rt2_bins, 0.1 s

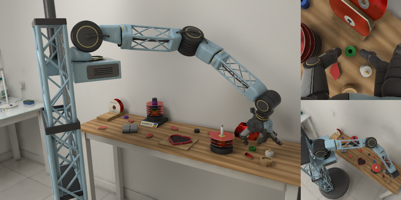R 791 -324 852, 22 40 -89, 91 -41 3, 48, tips 0 -37 176, 30 121 161, 0 34 178, -30 122 160. Camera -195 -1181 1403, 42 87 -25, 90 -44 -3

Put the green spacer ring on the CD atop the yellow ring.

0 128 128 123 128 128 128 184 128 130 128 128 128 128 128 127 128 128 128 128
